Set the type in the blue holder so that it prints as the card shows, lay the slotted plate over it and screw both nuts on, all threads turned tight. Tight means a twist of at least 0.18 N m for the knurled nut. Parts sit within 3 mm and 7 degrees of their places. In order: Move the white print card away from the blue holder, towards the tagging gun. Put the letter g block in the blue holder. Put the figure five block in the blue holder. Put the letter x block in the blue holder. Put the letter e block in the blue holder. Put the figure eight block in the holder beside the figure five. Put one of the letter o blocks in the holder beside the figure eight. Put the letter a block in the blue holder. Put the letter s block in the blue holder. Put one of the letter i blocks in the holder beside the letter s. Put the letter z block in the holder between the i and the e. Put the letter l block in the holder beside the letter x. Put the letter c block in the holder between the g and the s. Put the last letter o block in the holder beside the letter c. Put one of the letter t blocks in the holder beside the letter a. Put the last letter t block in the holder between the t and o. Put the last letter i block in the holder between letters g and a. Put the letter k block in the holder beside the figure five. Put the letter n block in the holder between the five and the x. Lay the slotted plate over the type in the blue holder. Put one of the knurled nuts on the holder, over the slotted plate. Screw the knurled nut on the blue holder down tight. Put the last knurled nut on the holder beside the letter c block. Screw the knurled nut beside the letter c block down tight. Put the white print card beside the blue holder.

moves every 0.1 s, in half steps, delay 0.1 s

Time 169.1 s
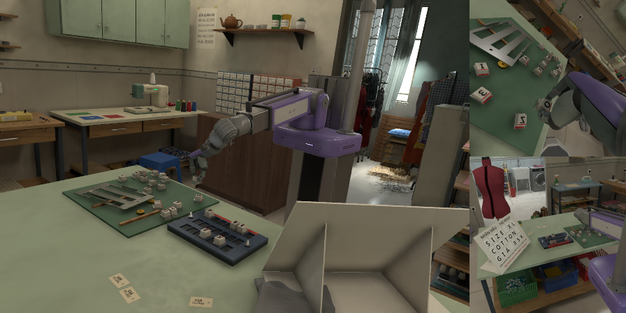C516 R473604538500600500423500563002t515531622i516563622m507533575r492529569l483530561e513550542

R549498389
R547498389
R547498389
R548498388
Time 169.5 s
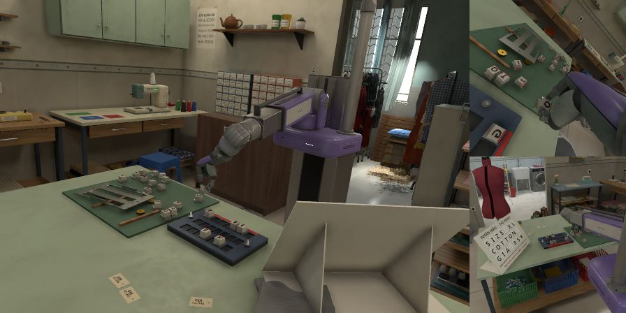C516 R483604515500600501423499564002t515531622i516563622m507533575r492529569l483530561e520550521

R548498388
R547498389
R548500390
R547506395
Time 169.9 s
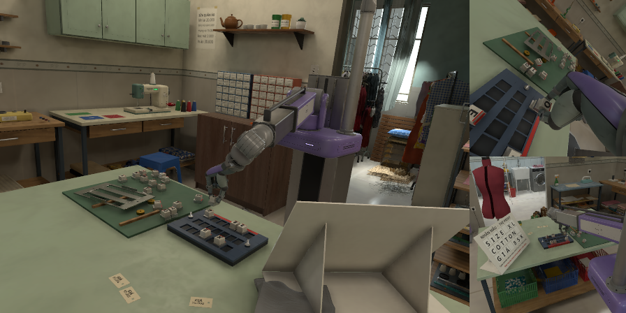C516 R493604491500600501423499564002t515531622i516563622m507533575r492529569l483530561e528551499

R538524412
R527542437
R515548467
R504540490
